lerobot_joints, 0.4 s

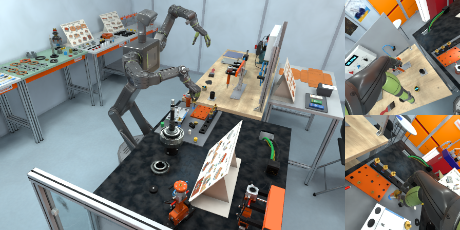R joints 90 49 -92 114 56 -72 67, 511 -168 1020, 0 -1 -100, 100 7 0, 0, tips 15 36 124, 16 56 125, 7 45 62, -10 43 56, -22 41 51. L joints -8 136 41 115 114 -66 52, 408 214 1281, 0 0 -100, -100 0 0, 96, tips 15 12 123, 21 -106 124, 4 -106 125, -13 -107 122, -28 -104 102. Torso joints 466. Base. Camera 938 -1598 1834, -32 78 -54, 92 40 3
{"right_j1.pos": 90.5, "right_j2.pos": 49.1, "right_j3.pos": -92.1, "right_j4.pos": 113.8, "right_j5.pos": 55.6, "right_j6.pos": -71.6, "right_j7.pos": 66.9, "right_grip.pos": 0, "right_thumb_x.pos": 15.4, "right_thumb_y.pos": 35.5, "right_thumb_z.pos": 123.6, "right_index_x.pos": 16.4, "right_index_y.pos": 56.0, "right_index_z.pos": 125.0, "right_middle_x.pos": 6.7, "right_middle_y.pos": 45.1, "right_middle_z.pos": 62.4, "right_ring_x.pos": -10.0, "right_ring_y.pos": 42.5, "right_ring_z.pos": 56.0, "right_little_x.pos": -21.8, "right_little_y.pos": 41.5, "right_little_z.pos": 51.2, "left_j1.pos": -8.4, "left_j2.pos": 135.7, "left_j3.pos": 41.2, "left_j4.pos": 114.5, "left_j5.pos": 113.8, "left_j6.pos": -66.3, "left_j7.pos": 51.7, "left_grip.pos": 100, "left_thumb_x.pos": 15.0, "left_thumb_y.pos": 12.0, "left_thumb_z.pos": 123.1, "left_index_x.pos": 21.1, "left_index_y.pos": -105.7, "left_index_z.pos": 124.2, "left_middle_x.pos": 4.0, "left_middle_y.pos": -106.2, "left_middle_z.pos": 125.3, "left_ring_x.pos": -12.6, "left_ring_y.pos": -106.9, "left_ring_z.pos": 121.5, "left_little_x.pos": -28.1, "left_little_y.pos": -104.4, "left_little_z.pos": 102.2, "t1.pos": 466.0, "forward.pos": 0.0, "left.pos": 0.0, "turn_left.pos": 0.0}

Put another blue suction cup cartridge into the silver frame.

{"right_j1.pos": 88.8, "right_j2.pos": 52.2, "right_j3.pos": -94.0, "right_j4.pos": 126.4, "right_j5.pos": 51.0, "right_j6.pos": -75.8, "right_j7.pos": 75.9, "right_grip.pos": 0, "right_thumb_x.pos": 16.4, "right_thumb_y.pos": 42.6, "right_thumb_z.pos": 122.1, "right_index_x.pos": 17.4, "right_index_y.pos": 49.5, "right_index_z.pos": 122.9, "right_middle_x.pos": 6.6, "right_middle_y.pos": 44.4, "right_middle_z.pos": 63.0, "right_ring_x.pos": -10.2, "right_ring_y.pos": 42.6, "right_ring_z.pos": 55.8, "right_little_x.pos": -21.2, "right_little_y.pos": 40.6, "right_little_z.pos": 51.8, "left_j1.pos": -8.5, "left_j2.pos": 135.7, "left_j3.pos": 41.1, "left_j4.pos": 114.6, "left_j5.pos": 113.6, "left_j6.pos": -66.1, "left_j7.pos": 51.9, "left_grip.pos": 100, "left_thumb_x.pos": 15.0, "left_thumb_y.pos": 12.0, "left_thumb_z.pos": 123.1, "left_index_x.pos": 21.1, "left_index_y.pos": -105.7, "left_index_z.pos": 124.2, "left_middle_x.pos": 4.0, "left_middle_y.pos": -106.2, "left_middle_z.pos": 125.3, "left_ring_x.pos": -12.6, "left_ring_y.pos": -106.9, "left_ring_z.pos": 121.5, "left_little_x.pos": -28.2, "left_little_y.pos": -104.4, "left_little_z.pos": 102.2, "t1.pos": 467.1, "forward.pos": 0.0, "left.pos": 0.0, "turn_left.pos": 0.0}
